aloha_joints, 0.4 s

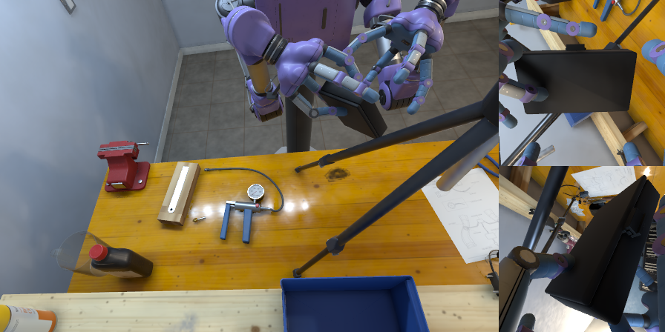R joints 55 -14 108 103 -151 -12, 613 14 429, 42 77 -49, -60 63 48, 34, tips 0 -25 178, 124 0 174, 1 29 178, -116 0 177. L joints 48 5 129 115 -153 95, 554 103 409, 60 -63 -49, -66 -5 -75, 188, tips 0 104 178, 104 0 179, 0 -104 179, -104 0 179. Camera 1064 -162 895, -54 -9 -84, 4 99 -14
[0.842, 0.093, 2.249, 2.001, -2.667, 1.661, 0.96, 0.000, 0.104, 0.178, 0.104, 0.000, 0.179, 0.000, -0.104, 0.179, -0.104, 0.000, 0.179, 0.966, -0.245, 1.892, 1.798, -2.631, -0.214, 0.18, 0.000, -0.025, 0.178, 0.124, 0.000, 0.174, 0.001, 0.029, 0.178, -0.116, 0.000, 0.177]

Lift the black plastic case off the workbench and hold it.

[0.827, 0.036, 2.242, 1.967, -2.699, 1.647, 0.96, 0.000, 0.104, 0.179, 0.104, 0.000, 0.179, 0.000, -0.104, 0.179, -0.104, 0.000, 0.179, 0.969, -0.238, 1.890, 1.807, -2.630, -0.207, 0.10, 0.001, -0.005, 0.167, 0.129, 0.000, 0.170, -0.004, -0.002, 0.160, -0.115, 0.000, 0.177]
